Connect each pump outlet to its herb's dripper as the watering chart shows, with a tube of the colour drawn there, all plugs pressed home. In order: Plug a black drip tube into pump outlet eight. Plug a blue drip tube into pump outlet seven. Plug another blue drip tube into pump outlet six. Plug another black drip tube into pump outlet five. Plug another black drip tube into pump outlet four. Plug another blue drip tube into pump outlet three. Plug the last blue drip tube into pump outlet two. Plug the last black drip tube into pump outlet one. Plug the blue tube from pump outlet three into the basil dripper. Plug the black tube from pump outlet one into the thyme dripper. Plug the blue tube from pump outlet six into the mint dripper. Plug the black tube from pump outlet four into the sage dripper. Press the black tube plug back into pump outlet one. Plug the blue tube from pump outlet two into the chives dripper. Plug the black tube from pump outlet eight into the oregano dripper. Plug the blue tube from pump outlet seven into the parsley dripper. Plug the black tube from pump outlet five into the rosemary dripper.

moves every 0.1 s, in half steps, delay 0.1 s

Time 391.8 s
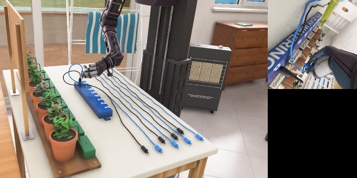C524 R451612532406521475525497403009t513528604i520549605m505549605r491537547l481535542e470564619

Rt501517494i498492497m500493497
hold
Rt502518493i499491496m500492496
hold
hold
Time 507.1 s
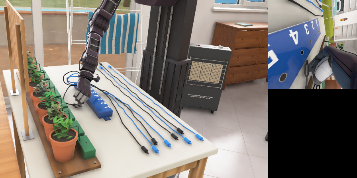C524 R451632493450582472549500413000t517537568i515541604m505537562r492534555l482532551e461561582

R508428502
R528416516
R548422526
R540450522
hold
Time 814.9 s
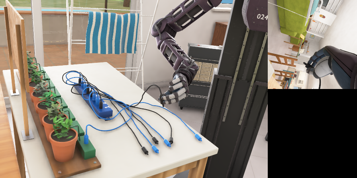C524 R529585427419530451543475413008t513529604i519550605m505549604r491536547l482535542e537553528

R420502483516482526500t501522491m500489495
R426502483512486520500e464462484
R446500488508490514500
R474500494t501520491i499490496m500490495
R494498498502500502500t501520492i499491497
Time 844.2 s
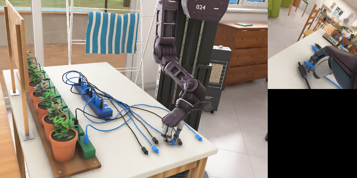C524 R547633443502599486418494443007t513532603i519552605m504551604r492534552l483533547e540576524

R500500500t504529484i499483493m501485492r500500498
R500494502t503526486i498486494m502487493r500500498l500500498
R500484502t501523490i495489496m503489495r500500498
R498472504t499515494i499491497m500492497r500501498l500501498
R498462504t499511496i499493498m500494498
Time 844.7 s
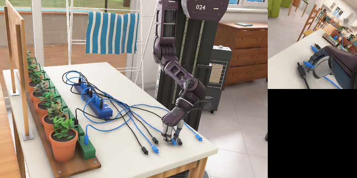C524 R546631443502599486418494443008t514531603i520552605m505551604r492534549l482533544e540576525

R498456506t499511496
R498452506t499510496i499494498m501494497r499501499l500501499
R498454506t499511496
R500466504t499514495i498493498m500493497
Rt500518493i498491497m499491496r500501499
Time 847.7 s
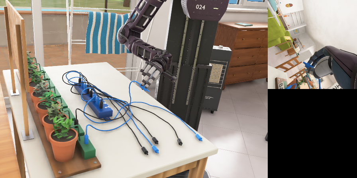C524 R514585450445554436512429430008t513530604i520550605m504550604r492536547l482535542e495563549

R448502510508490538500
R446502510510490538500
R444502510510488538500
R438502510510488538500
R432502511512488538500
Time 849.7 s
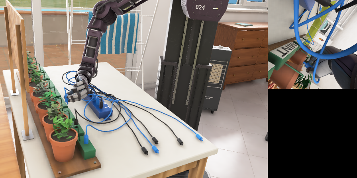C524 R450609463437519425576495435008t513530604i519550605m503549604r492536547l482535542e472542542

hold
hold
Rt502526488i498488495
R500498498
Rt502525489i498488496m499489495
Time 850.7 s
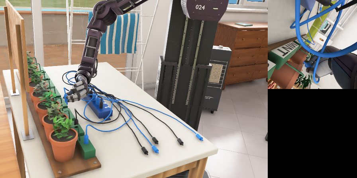C524 R449609463437519425576495435008t514530604i519551605m504549605r492536547l482535542e472542542

R506506502506500522500t501519492i500490496
R506506502506500522500t501517493i500491497m499492496
R506508502504500514500t501516495i499492498m499493497
R506512502502500506500t501515495
R504520502
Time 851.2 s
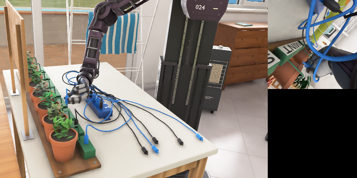C524 R450611463435512425576510435009t514529605i520550606m505550605r492536547l482535542e473543542

R504526500t500514495i499493497
R502526500t500511496i500494498m500495498
R502522500t500510497i500495498l500500501
R502516500r500500501
R504510500t500512496i499494498
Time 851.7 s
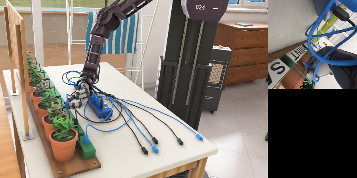C524 R450616463435512425576510435009t513528605i520550605m506550605r492536547l482535543e477549539

R504504500t500511496i499495498
Rt500510498i499496499m499496499
Rt500511497m499495498
Rt500513496i499494498m499494498
Rt500511496i499495498m500495498
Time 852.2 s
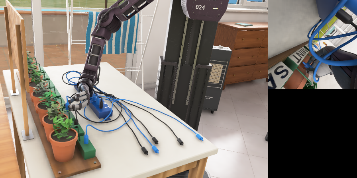C524 R450617463435512425576510436009t513529605i520551606m505550606r492536548l481535543e477549539

R502498500502500498500t500508498i499496499m500496499
R504498502506502492500t500507498i500497499m500497499r500500501l501499501
R506496502512506486500r500499502l501499502
R510494502516506480500
R512492504520508476500r500499502
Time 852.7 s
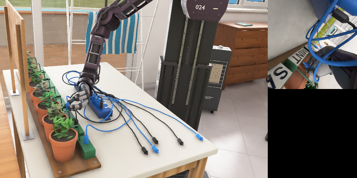C524 R451618464434519427575509435010t513528605i520550605m505550606r492535549l482534544e476547540

R512494504522508472500t500507498l500500501
R512494502522508472500
R510496502522508472500t500506498
R512498502522508472500r500500501l500499501
R512500502522508470500
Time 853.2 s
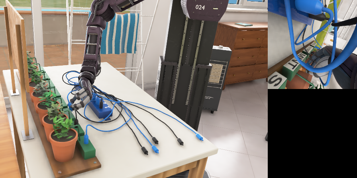C524 R453617465437546437572504431010t513528605i520550605m505550606r492534551l482534546e469537542

R510502502524510470500t500509498i499496499m500496498
R508502502524510472500t500513496i499494498m500494497r500501498l501501499
R508506500520508476500t501514496m500493497l501501498
R510512502512504484500t501512496m500494497
R508514502506502492500t501511497i499495499m500495498r500500498l500500498
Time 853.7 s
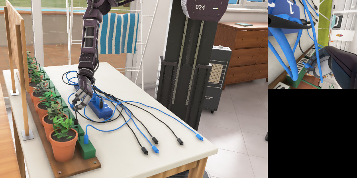C524 R455619466448571453567501426009t513529605i520550605m505550606r492535550l482534545e466531539

R504514500t500509497i499496499r500501498l500501499
R500510496t500508498i499497499m499496498r500500499
R498508496t500507498r500500501l500500501
R496508494t500506498i499498499r500499502
R496508494t500505498m500497499r500499502l500499502
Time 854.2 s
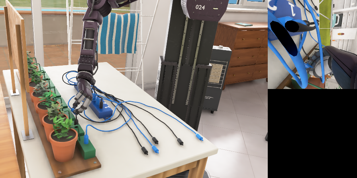C524 R455623466450574455567500426009t513528605i520550605m505550606r492535548l482535544e467533537

Rt500508498i499497499m500496499r500499502
R496506494t501512497i499494499m500494498r500500501
R500502498t502519494i499491497m500491496r500501499
R504494502t502523491i498488496m499488495l500501499
R506490504t502519493i498491497m499490496r500500498l500501498
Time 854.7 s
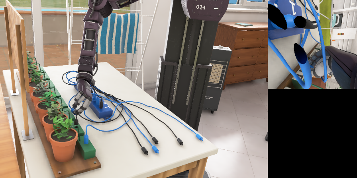C524 R455623466450574455567500426008t513530605i520550606m506550606r492535550l482534546e467533537

Rt501514495i499493498m499492497r499500498
R508494502t501511496i499495498m500494497
Rt500509498m500495498r500501499l500500499
Rt500507498i500496499m500496498l501500500
R502500500t500506498i500497499r500500501l501499501
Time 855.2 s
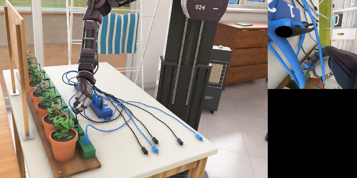C524 R456622466450574455567500426009t513529605i520550605m505550606r491535548l482535544e466532538

Rt500506498r500499502l501499502
R502498500502502498500t500505499i500498499m500497499r500499503l500499503
R502498498504506494500r500499503
R502498496508510490500t500507498i499497499
R500496494512512486500
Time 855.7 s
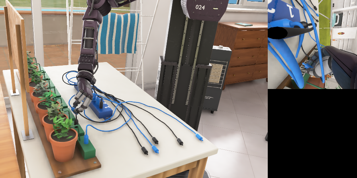C524 R456622466451575457566500425010t513528605i520550605m505550606r492535551l482534546e466532537

R500496494512512486500t500506499i499498500
R500496496512510488500t500505499
R500500496508508490500
R498506494r500500501l501500501
R498508496
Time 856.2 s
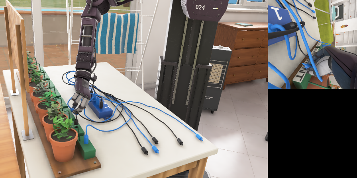C524 R455622466456584468559500419010t513528605i520550606m505550606r492534552l482534547e465530535

Ri500498499
R500504498t500505499r500500501
Rl500500501
hold
Rt500504499r500500501
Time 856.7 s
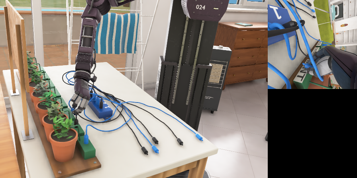C524 R455623465456584469558500419010t513528605i520550606m505550606r492534553l482533548e466530534

Rt499503499i500498500m500498499
R500506496t499501499i500499500m500499499r500500501l500500501
R498508496t499500499i500500499m500500499r500500501
R496510496i500500499
Rl500499501
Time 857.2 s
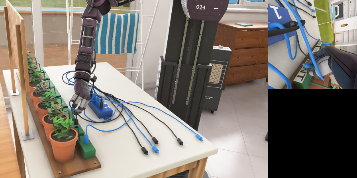C524 R455623465456584469558500419011t513528604i520551605m505551605r492534555l482533549e466530534

hold
Rt500506498i499497499m500496498
Rt501515495i498492498m500492497r500500498l500500498
R500504496t502524490i498488495m499488494l501500498
R504500496t504530486i497485494m499485493r500500498
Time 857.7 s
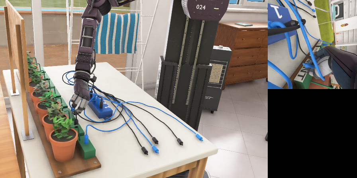C524 R455623466456584469558500418008t513530603i520550605m505550605r492534553l482533549e466531533

R510486502t503528486m499486493r500500498l501501498
R516474506t503526488i498487495m500487494r500500498
R516476508500498500500t502522491i499488496m500488495r500500498l500500498
Rt502517493i499491497m500490496r500500498l500500498
Rt501513495i499493498m499492497r500500498e502502506
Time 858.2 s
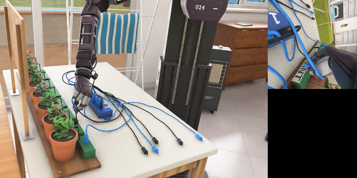C524 R456620466457584469559500419007t513531604i520549605m506551605r492534551l482533546e465528537

Rt500510497i499495499m499493498r500500498l500500498
Rt500507498i499496499m500495498r500500498l500501498
Rt500506499i499497499r500501499
R504496500498498502500t500505499m500496498l500501500
R504490500496496508500t500504499i500498500m500497499r500501501l500500502
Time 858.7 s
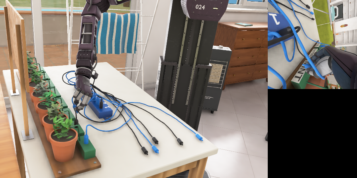C524 R457620466457584468559500419009t513528605i520549605m506550606r492535548l482534544e465528537

R504484502490490512500i500499500r500500502
R506480504486486516500t500504499m500498499r500499503l500499503
R500478500484482520500r500499503
R494482496482482522500t500503499
R486490492480482522500r500500502l501500501
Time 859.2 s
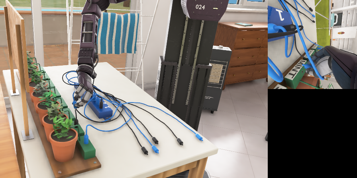C524 R456615466450573453568500427010t513528605i520549606m506550606r492534552l482533547e464526539

R482498490480482522500l501500501
R482504490484484520500
R484508492490488514500l500500501
R488510492494494508500
R492510494r500500501
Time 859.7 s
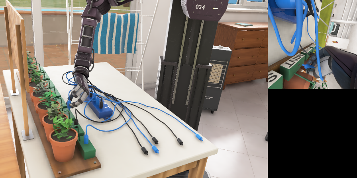C524 R451616463447559439576502436010t513528605i520549606m506550606r492534553l482533549e466531538

R496506496
hold
hold
R502498500
hold
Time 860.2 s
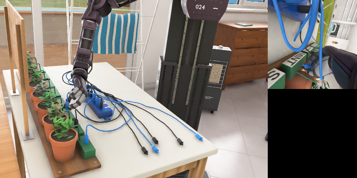C524 R450617463447559439576502435010t513528605i520549606m506550606r492534554l482533549e467532537

R502498500502500500500
R504502498506498498500
R504504498510498498500
R504504498
R504504498504500500500
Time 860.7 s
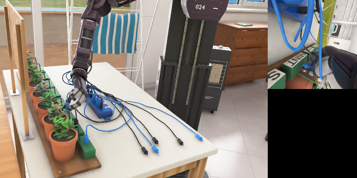C524 R450617463448562441577504436010t513528605i520549606m506550606r492534554l482533549e466532536

R502504500
R502504500
hold
hold
hold
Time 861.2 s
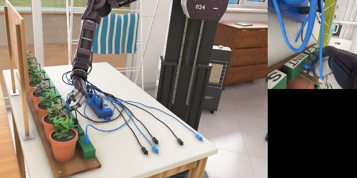C524 R450618463448562441577504436010t513527605i520549605m506550605r492534554l482533549e467532536

hold
R502502500
R502504500
R502506500
R502506500
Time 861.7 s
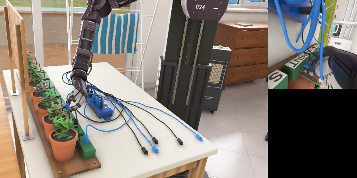C524 R450619463448562441577504436010t512527605i520549605m506550605r492534554l482533549e467533536

R502506500
R502506500
R502506500
hold
hold
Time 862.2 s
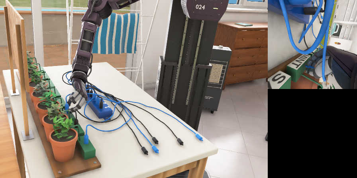C524 R450621463448562441577504436009t513528605i520548605m506550605r492534554l482533549e468534535

hold
R502498500
R502496500
R502496502
R502496504
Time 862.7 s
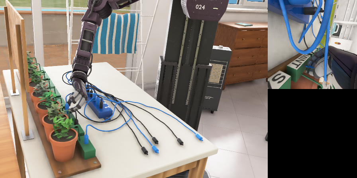C524 R450620463448562442577504436009t513528605i520548605m506550605r492534554l482533549e467534535

R502498504
R502500502
R504502500
R504502500
R502504500
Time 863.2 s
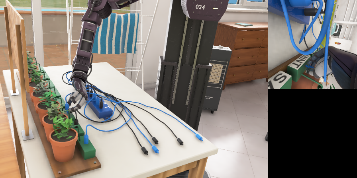C524 R451621464448562441577504436009t513528605i520548605m506550605r492534554l482533549e467534536

R502504500
hold
hold
R504500500508502494500
R504498500514506490500
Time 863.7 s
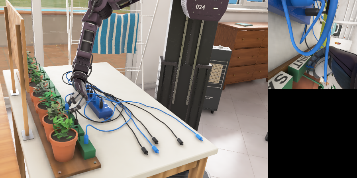C524 R451621464449564443577504436008t513528605i519547605m506550605r492534554l482533549e467534535

R504498498516508488500
R502498498516510486500
R504498498516510486500t499498500i501504500m500502500r500500501l500500501
R504498498516508486500i501505501
R504498498510504490500i501505501
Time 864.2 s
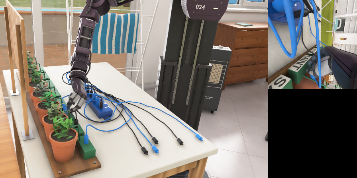C524 R451621464452575455572505431006t513530604i519547604m506549605r492534555l482533549e466530533

R502498500504502496500i501505502
hold
Ri501505501
Ri501505501
hold
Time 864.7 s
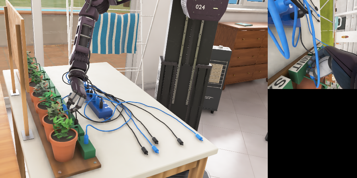C524 R451621464454578458572505430009t512528604i520550605m506550605r492534555l482533550e465528531

R506498500t500495500i501510501m500504500
R510492502i501511501
R514484504500502500500i501510501
R514472504498506500500i500503500
R514472504496514500500i499496500
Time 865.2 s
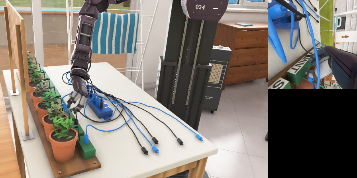C524 R452619464454578458571504430021t512524604i521560606m506554605r492534555l482533550e464527532

R512480500492524498500
R508488500490530498500i500496499
R504488500488534498500
R502490500488536498500i500499500
R502490498490536498500
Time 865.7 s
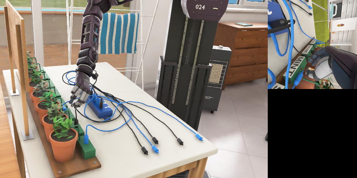C524 R454615465446576464553497415019t512523604i520555605m506554605r492534555l482533550e466529542

R502492498490536498500
R504492498490536498500
R504492498488538498500
R504490498488536498500
R502490496490536498500
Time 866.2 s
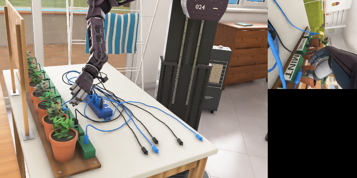C524 R454613465438575475524487404019t512523604i520555606m506554605r492534555l482533550e466531541

R502490496490536498500
R502492496490538496500
R502490496488536498500
R498492496488536498500
R496494496490536498500
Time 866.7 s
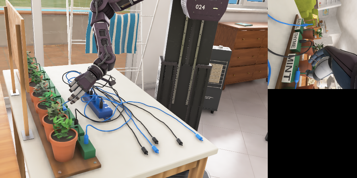C524 R453610464434574487493478403019t512523604i520555606m506554605r492534555l482533550e469537542

R496496496490536498500
R496498496490530498500
R498500496492524498500
R498500496494520498500
R500500498498514500500
